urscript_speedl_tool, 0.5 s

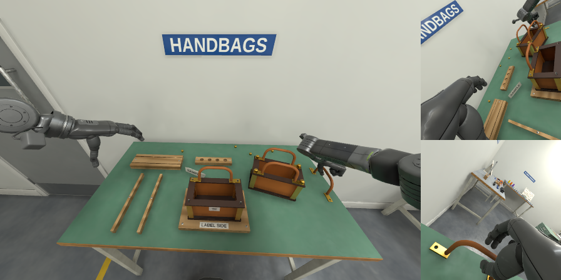R 550 525 426, 26 96 -3, 96 -27 -11, 28, tips 15 25 124, 24 68 125, 6 68 125, -10 40 66, -22 39 59. L -290 306 336, 13 98 11, -73 17 -66, 96, tips 16 25 115, 21 -120 115, 4 -120 117, -13 -121 113, -28 -116 93. Base. Camera 1408, 0 61 79, 100 0 0

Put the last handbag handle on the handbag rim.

speedl(in_tool([-0.001, 0.000, 0.000, 0.00, 0.00, 0.00]), a=5) # right
rq_move(209) # right
set_thumb([0.000, 0.013, 0.000]) # right
set_index([0.000, -0.009, 0.000]) # right
set_middle([0.000, -0.011, 0.000]) # right
set_ring([0.000, 0.000, 0.000]) # right
set_little([0.000, 0.000, 0.000]) # right
speedl(in_tool([0.001, 0.000, 0.000, 0.00, 0.00, 0.00]), a=5) # left
rq_move(0) # left
set_thumb([0.000, 0.000, 0.000]) # left
set_index([0.000, 0.000, 0.000]) # left
set_middle([0.000, 0.000, 0.000]) # left
set_ring([0.000, 0.000, 0.000]) # left
set_little([0.000, 0.000, 0.000]) # left
set_base([0.000, 0.000, 0.000])
